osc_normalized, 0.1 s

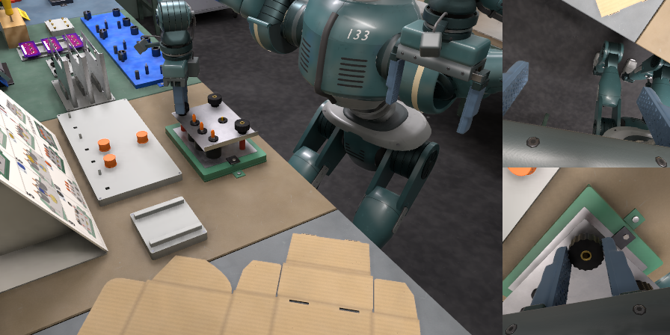R 364 -234 92, 0 0 -100, -75 -67 0, 33. L 308 319 284, 0 0 -100, 0 -100 0, 110. Base. Camera 958 595 657, -57 -57 -60, -71 70 0

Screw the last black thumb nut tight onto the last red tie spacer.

[0.000, 0.000, 0.000, 0.000, 0.000, -0.324, 0.61, 0.000, 0.000, 0.000, 0.000, 0.000, 0.000, -1.00, 0.000, 0.000, 0.000]
